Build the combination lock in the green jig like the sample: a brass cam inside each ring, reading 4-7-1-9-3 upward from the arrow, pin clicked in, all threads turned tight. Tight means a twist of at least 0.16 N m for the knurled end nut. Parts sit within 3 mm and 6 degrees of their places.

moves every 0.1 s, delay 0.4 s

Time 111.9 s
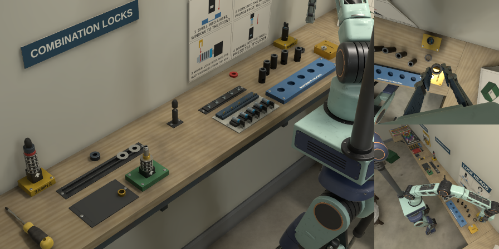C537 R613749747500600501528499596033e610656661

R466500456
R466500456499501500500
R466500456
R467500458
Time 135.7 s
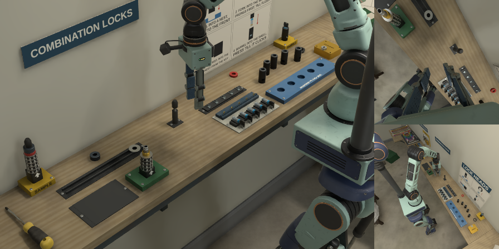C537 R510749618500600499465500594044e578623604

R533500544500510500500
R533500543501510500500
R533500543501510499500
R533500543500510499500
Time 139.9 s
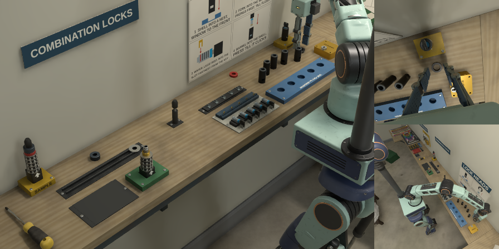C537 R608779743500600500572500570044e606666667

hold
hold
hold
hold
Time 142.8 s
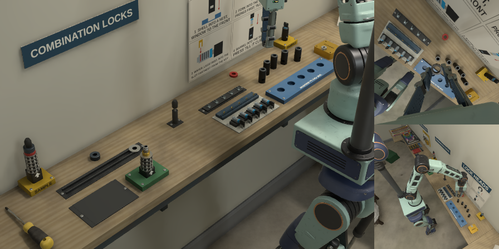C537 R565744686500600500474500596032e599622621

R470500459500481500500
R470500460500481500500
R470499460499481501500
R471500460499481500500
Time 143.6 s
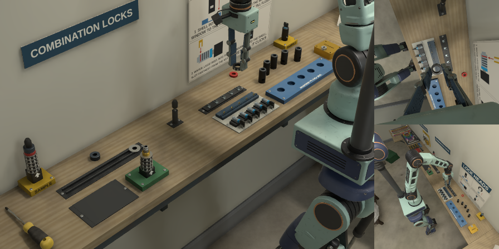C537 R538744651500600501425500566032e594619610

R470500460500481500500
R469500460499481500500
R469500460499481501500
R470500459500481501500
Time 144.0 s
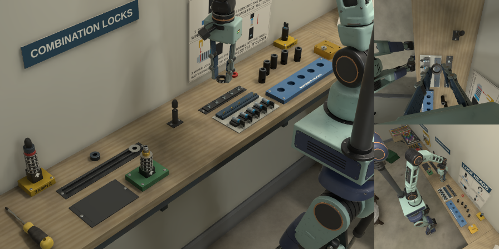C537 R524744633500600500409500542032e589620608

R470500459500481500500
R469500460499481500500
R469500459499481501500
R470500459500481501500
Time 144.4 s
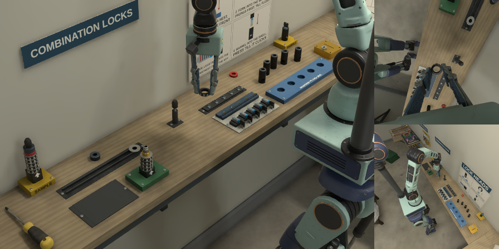C537 R511744615500600500401500514032e581622608

R470500459500481501500
R468500459499481500500
R469500460499481500500
R470500461500481501500
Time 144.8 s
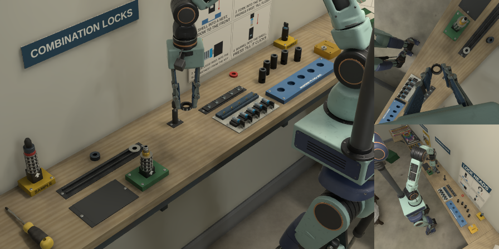C537 R497744597500600500401500485032e570627607

R474500465500481501500
R479501471499482501500
R486502481499486501500
R492503490500491501500
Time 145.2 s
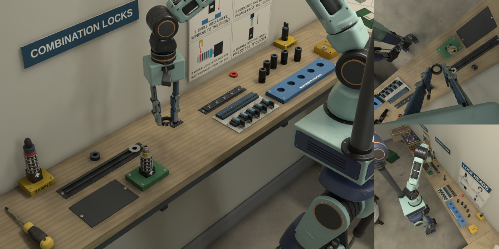C537 R483744580501600500410501457032e557636604

R497502496
hold
R500500500
hold
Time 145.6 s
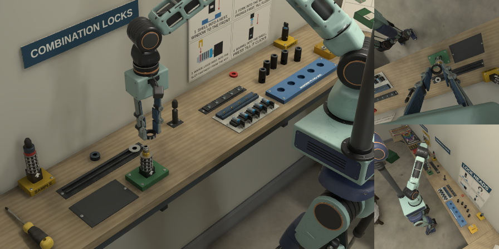C537 R475745569500600500422500437032e550641601

hold
R500500500500499500500
R500501500
hold
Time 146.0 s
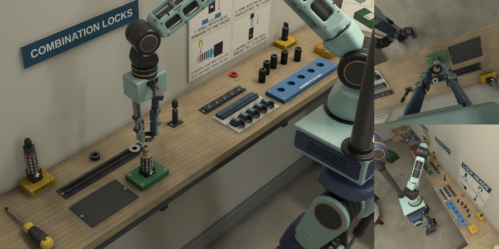C537 R475745568500600500423500436032e550641601

hold
hold
hold
hold
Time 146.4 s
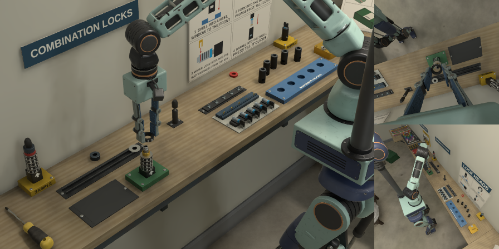C537 R475745568500600500424500435032e550641601

R499504501
R497508502
R497510503
R497510503
R498509503
R498508502
R499508501
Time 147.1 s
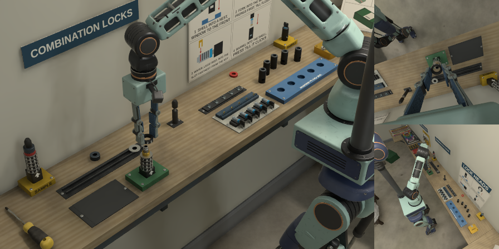C537 R474748569500600500424500435032e548643602

R499508500
R500508500
R500508500
R500510500
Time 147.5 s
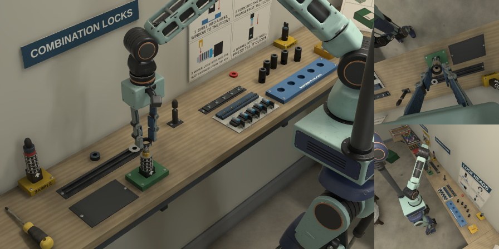C537 R473752570500600500424500435032e547645602

R500513500
R500513500
R500510500
R500506500
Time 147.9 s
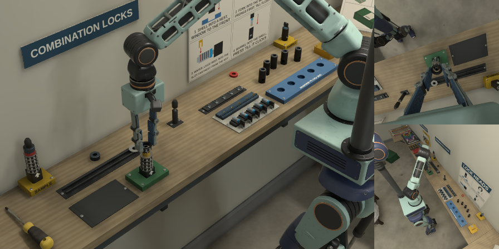C537 R473756570500600500424500435032e546646602

R500503500
hold
R500501500500500500512
hold
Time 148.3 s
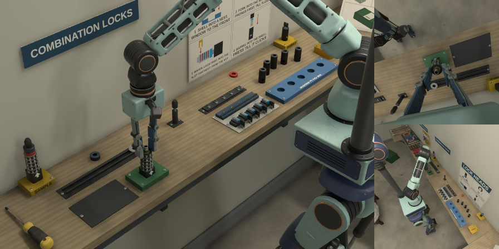C537 R473760570500600500424500435032e544648602

hold
hold
hold
hold
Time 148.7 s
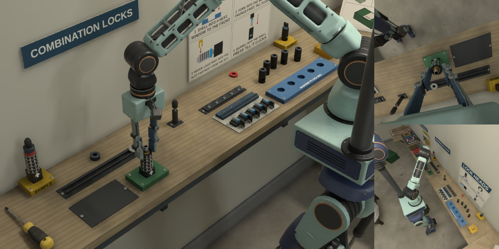C537 R473761570500600500424500435044e544648602

R500491500
R500483501500501500504
R500479501500506500500
R501480502500512500500
R501484507500517500500
R501487513500519500500
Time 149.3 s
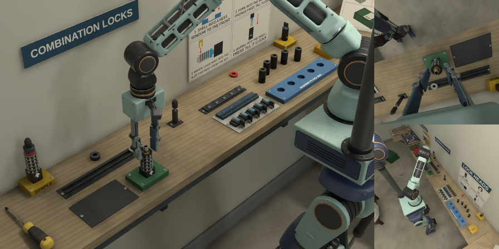C537 R473758570499600500424500435045e545646602

R499493517500519499500
R497498518500519500500
R495502519500519500500
R493502519500519500500
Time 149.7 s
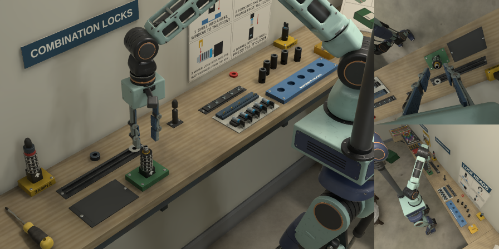C537 R473750572499600500413500452048e549642602

R492504519500519500500
R492505517500519500500
R491506517500519500500
R491507517500519500500
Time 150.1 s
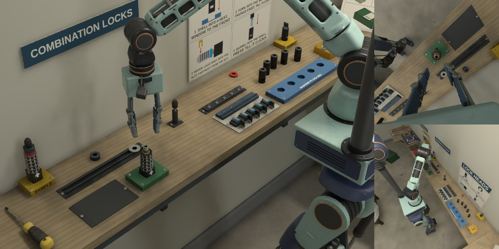C537 R472749580500600500402500479049e549642603

R491510516500518500500
R492511514500518500500
R492512513501519500500
R493514512501520500500
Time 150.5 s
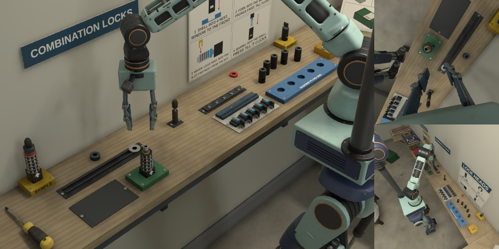C537 R468751588500600500400500508049e547645604

R493516510500519501500
R495517510500519501500
R496518508500519500500
R497518504500518500500
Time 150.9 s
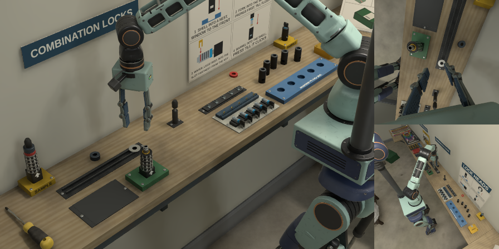C537 R465756594501600500407501536049e543649604

R498517502501515500500
R499514501500511501500
R500509501500506501500
R500504501500503500500
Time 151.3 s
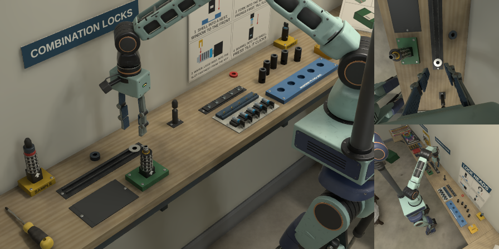C537 R463764598501600500421501561049e540653604

hold
hold
hold
R500512500
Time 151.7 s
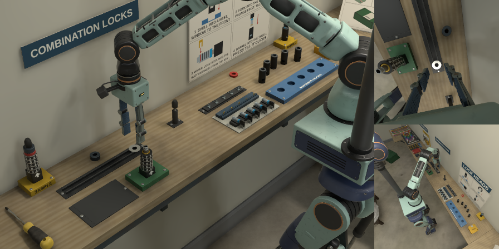C537 R462769599500600500430500572049e539655603

R500524499
R500526499
R500518500
R500510500
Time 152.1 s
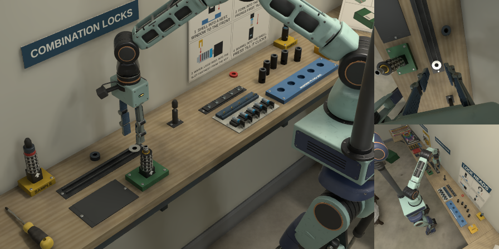C537 R462770599500600500431500572049e538656603

R500504500
hold
hold
R500500500500500500481
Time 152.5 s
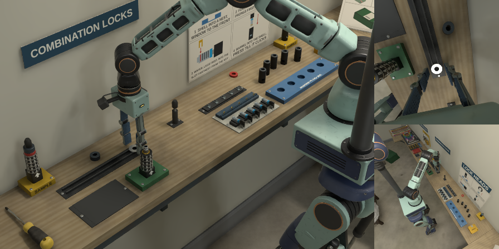C537 R462780599500600500431500572049e536661604

hold
hold
hold
hold
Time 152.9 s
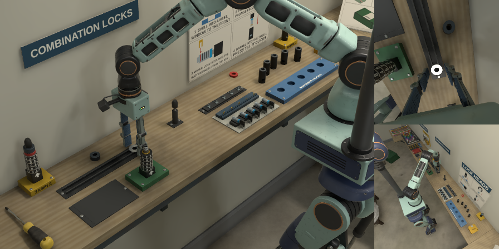C537 R462780599500600500431500572049e536661604

hold
R500492500
R500483500
R501471499
R502463497
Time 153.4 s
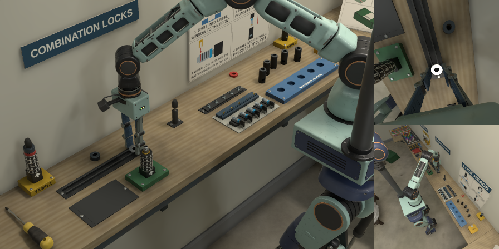C537 R462780599500600500431500572033e536661604

R503458492
R506461486
R509468477
R511475470
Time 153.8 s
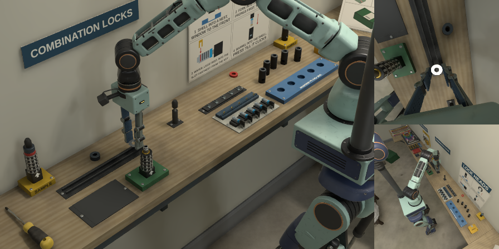C537 R463771598500600500431500572033e539654603

R513482465
R515488462
R514494465
R512498469
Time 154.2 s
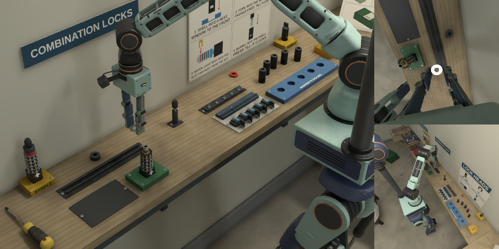C537 R466755591500600500431500572033e545645598

R508501478
R504504488
R501504496
hold
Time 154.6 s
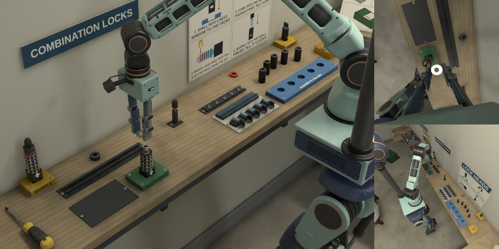C537 R471751575500600500431500572033e549641592

R500501500
hold
hold
hold
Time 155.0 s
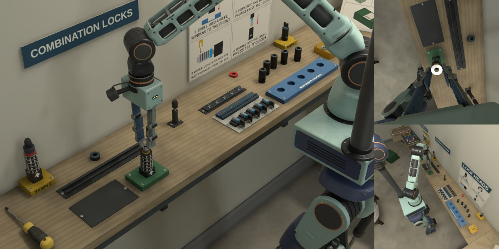C537 R473752570500600500431500572033e548641590

R500504500
R500508500
R500509500
R500508500
R500509500
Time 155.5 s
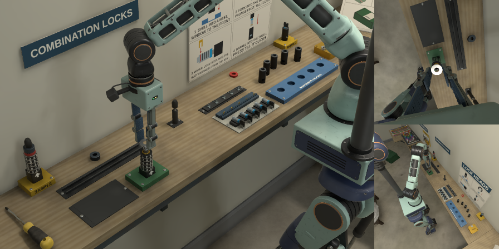C537 R473752570500600500431500572033e548641591

R500509500
R500507500
hold
hold
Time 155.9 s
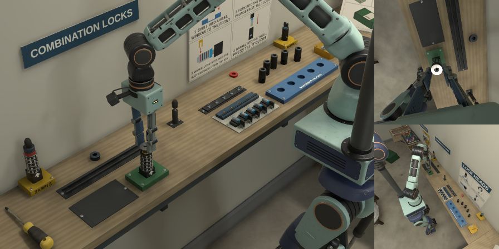C537 R473756570500600500431500572033e547642590

R500500500500500500511
hold
hold
hold
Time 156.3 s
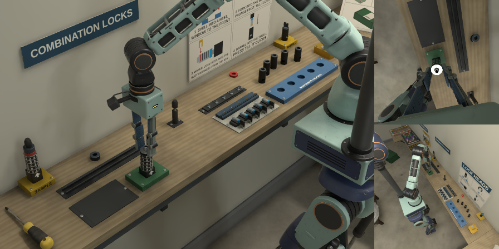C537 R473758570500600500431500572033e546643590

hold
hold
R500488500
R501477503
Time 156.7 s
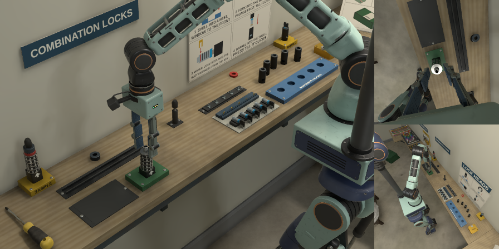C537 R473758570500600500431500572044e546643590

R507473514500505501500
R514476527500511501500
R521484538500513501500
R524491543499513500500
R524497543499513500500
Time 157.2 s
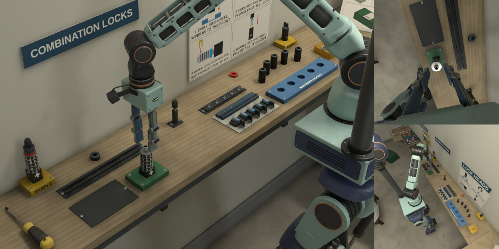C537 R474751572500600500433500574044e550639591

R523499544499513500500
R524500545500514500500
R524500544500513501500
R524500544500513501500
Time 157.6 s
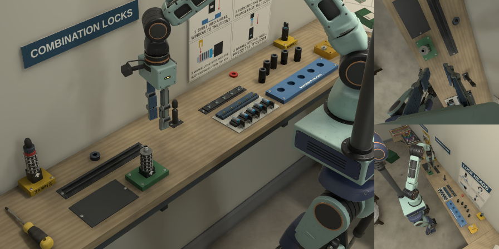C537 R484746590498600499449500586044e561631597

R524500543500513500500
R524500544500513500500
R524500544500513501500
R525500545500514501500
